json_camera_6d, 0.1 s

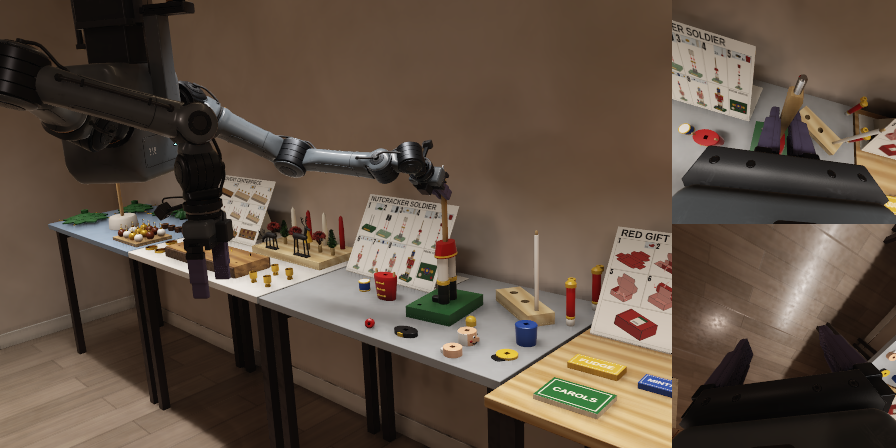R -226 106 1217, 7 97 23, 20 -24 95, 94. L 312 -88 1925, 55 43 72, 76 10 -64, 15. Base. Camera 1532, -7 -97 -23
{"right": {"position": [-0.226, 0.106, 1.217], "rotation": [-0.978, 0.022, 0.207, 0.196, -0.244, 0.950], "gripper": 0.094}, "left": {"position": [0.312, -0.088, 1.925], "rotation": [0.348, -0.899, 0.266, 0.757, 0.103, -0.645], "gripper": 0.015}, "base": [0.000, 0.000, 0.000]}

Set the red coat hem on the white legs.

{"right": {"position": [-0.226, 0.106, 1.217], "rotation": [-0.978, 0.022, 0.207, 0.196, -0.244, 0.950], "gripper": 0.094}, "left": {"position": [0.312, -0.088, 1.925], "rotation": [0.349, -0.898, 0.267, 0.758, 0.103, -0.644], "gripper": 0.026}, "base": [0.000, 0.000, 0.000]}
